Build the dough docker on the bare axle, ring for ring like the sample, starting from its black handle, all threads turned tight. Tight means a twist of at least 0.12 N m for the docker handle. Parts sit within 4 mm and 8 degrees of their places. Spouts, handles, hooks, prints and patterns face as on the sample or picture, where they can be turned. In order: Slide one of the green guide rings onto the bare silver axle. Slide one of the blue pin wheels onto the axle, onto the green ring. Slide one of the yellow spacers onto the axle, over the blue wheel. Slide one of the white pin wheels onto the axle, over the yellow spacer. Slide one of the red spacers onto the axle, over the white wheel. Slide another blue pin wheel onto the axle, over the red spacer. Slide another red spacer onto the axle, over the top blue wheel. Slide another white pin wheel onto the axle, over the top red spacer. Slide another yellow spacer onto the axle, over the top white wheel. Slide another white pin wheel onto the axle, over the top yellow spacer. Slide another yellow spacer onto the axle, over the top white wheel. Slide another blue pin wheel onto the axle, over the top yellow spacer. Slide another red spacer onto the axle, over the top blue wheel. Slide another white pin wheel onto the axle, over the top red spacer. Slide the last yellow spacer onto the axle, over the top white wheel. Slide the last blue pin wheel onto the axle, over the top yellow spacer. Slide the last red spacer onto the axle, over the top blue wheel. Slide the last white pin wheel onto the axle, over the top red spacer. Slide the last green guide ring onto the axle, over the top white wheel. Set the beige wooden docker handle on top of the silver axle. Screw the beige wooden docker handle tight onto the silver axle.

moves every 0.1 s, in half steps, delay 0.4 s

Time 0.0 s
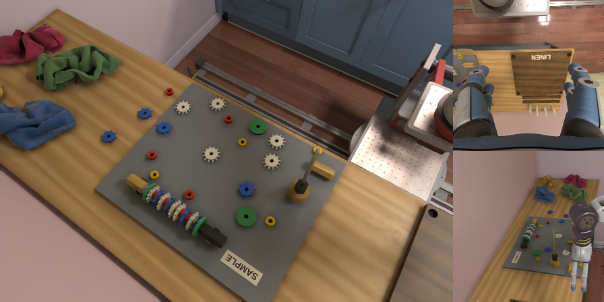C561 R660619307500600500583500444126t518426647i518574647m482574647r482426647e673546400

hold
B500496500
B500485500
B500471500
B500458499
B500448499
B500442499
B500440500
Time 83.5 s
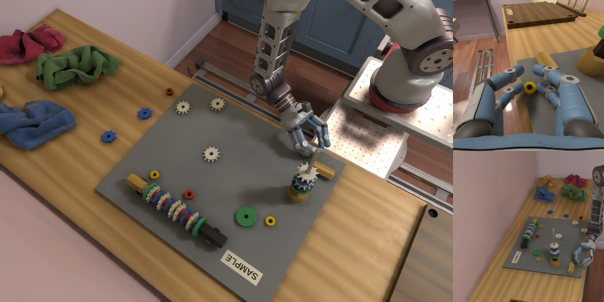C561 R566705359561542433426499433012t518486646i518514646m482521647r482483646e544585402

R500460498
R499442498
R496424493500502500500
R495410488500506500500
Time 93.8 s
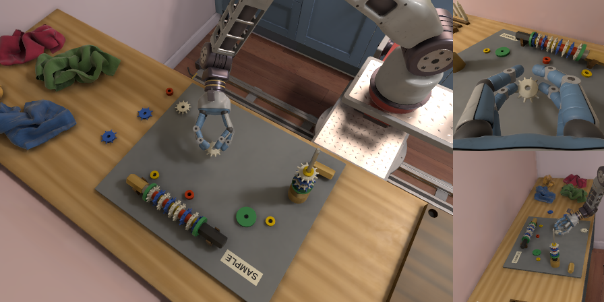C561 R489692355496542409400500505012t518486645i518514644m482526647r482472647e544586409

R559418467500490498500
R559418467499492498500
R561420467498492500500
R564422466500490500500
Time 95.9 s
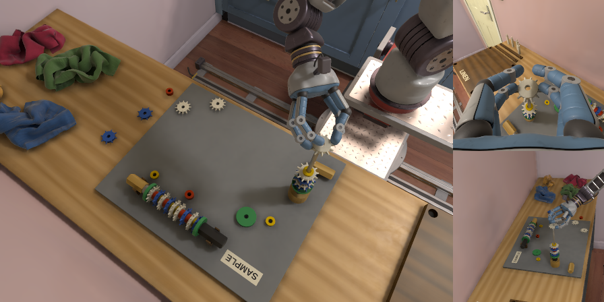C561 R547636325517542411402500481012t518486645i518514644m482526647r482472647e605546398

R498528500
R498534500
R498544500
R500552500
R500566500
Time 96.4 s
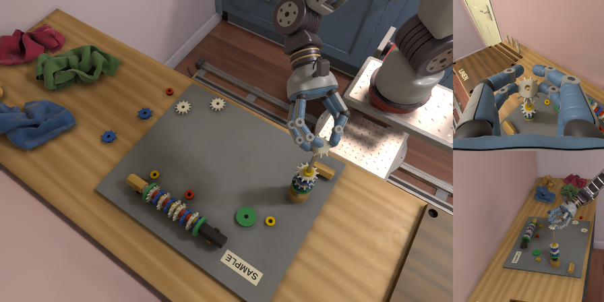C561 R547639325517542411402500481012t518486645i518514644m482526647r482472647e602547397

R500578498
R500572498
R500554500
R500538500t500495500i500505501m500495498r500506498
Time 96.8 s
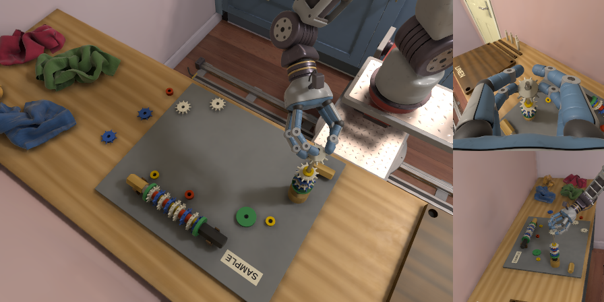C561 R547649325517542411402500481012t518486645i518514644m482526647r482472647e592550395

R500524500t500485502i500515503m500504500r500497500
R500512500t500479502i500522503m500511500r500492500
Rt500482501i500519501m500512500r500490500
Rm500509500r500492500
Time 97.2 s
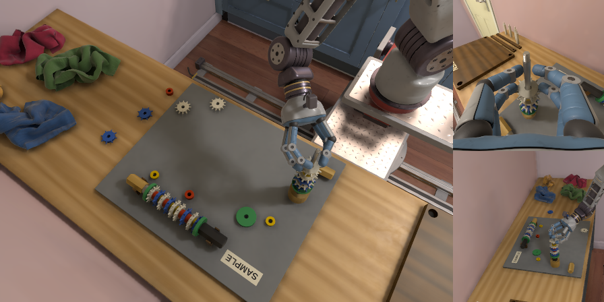C561 R547662325517542411402500481012t518486645i518514644m482526647r482472647e583554393

Rr500496500
Ri500502500r500499500
hold
R500498502
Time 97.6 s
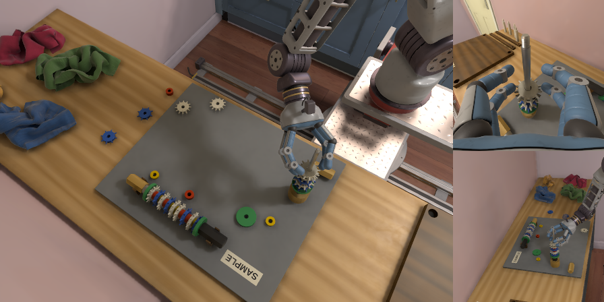C561 R547665325517542411402500481049t518467647i518532647m482533647r482466647e580556392

R497498512
R494496525
R489494547
R477496562500496500500t500502500i500498500m500498500r500502500
R450514556502484500500t500505500i500495500m500495500r500505500
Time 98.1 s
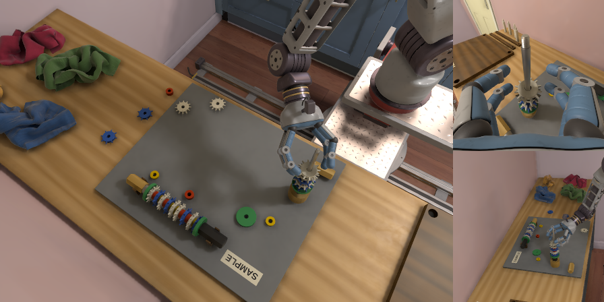C561 R547665325517542411402500481058t518463646i518537646m482537647r482463647e580556392

R428534536502472500500t500508500i500492500m500491500r500509500
R421548504500466500500t500510500i500489500m500489500r500511500
R429554477500464500500t500502499i500496499m500496499r500504499
R444558458500462500500t500507499i500489498m500490498r500511498
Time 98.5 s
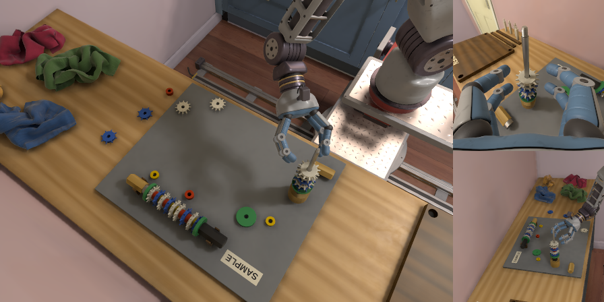C561 R543664336520542411402500478057t518463646i518537646m482537647r482463647e576557398

R459556449500462500500t500502500i500499500m500499500r500502500
R473556440502462500500t500503501i500498501m500498501r500502501
R487554433500464500500t500502500i500497500m500497500r500503500
R499552426500464500500t500508498i500487497m500487497r500513497
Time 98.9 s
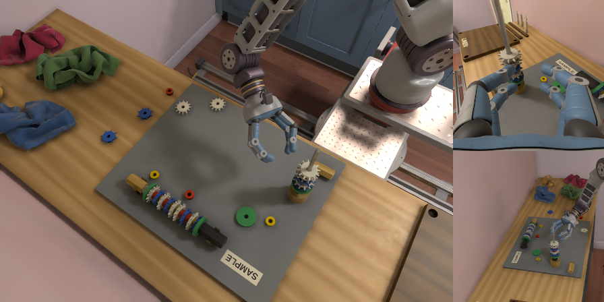C561 R527675335542542420411500454040t518471646i518528646m482527646r482473646e554574392

R508552424500464500500t500501500i500498500m500498500r500502500
R513546427500468500500i500503501m500503501r500496501
R517540436500474500500
R515528454500482500500
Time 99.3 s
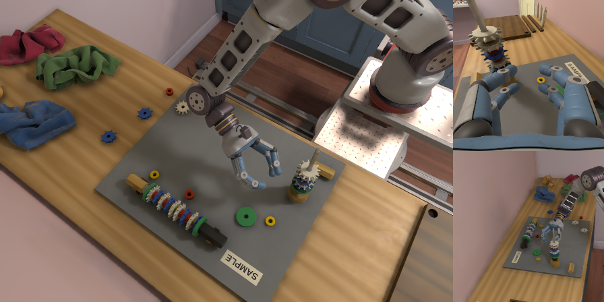C561 R523686324561542433426500433034t518475646i518525646m482525646r482476647e545587382

R509518471500490500500
R503506488500496502500
hold
R500500500
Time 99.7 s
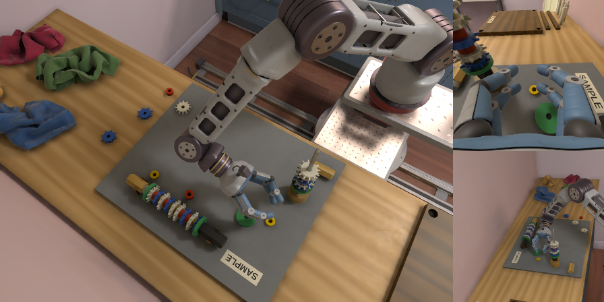C561 R526696309576542450445500416030t518476646i518523646m482523646r482477647e541602367

hold
hold
hold
R500508500
